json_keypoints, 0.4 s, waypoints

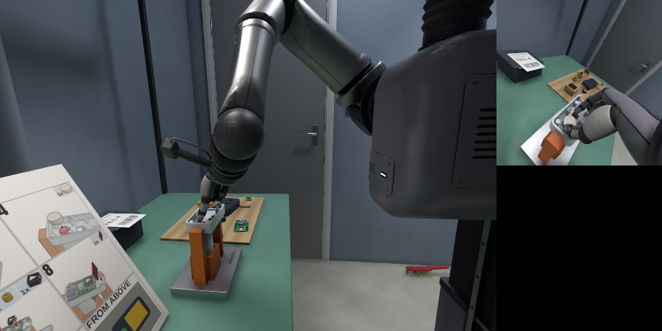R 416 -53 149, 39 2 -92, 14 -99 4, 15, tips 14 21 104, 13 58 106, 5 37 53, -9 36 47. Base. Camera 260 361 329, 15 -97 -21, -99 -15 -4
{"arm": {"points": [369.1, -55.8, 259.6, 413.9, -36.0, 148.7, 418.8, -70.3, 150.0], "thumb": [13.6, 20.6, 104.2], "index": [12.5, 58.3, 105.7], "middle": [5.0, 37.3, 52.8], "ring": [-8.5, 35.9, 47.0]}, "base": [0.0, 0.0, 0.000]}

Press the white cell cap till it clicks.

{"arm": {"points": [370.1, -59.7, 261.2, 414.3, -36.1, 150.7, 419.2, -71.0, 150.9], "thumb": [12.6, 19.6, 104.2], "index": [12.5, 59.3, 105.7], "middle": [5.0, 36.9, 59.7], "ring": [-8.5, 33.7, 54.7]}, "base": [-0.1, -0.1, 0.000]}
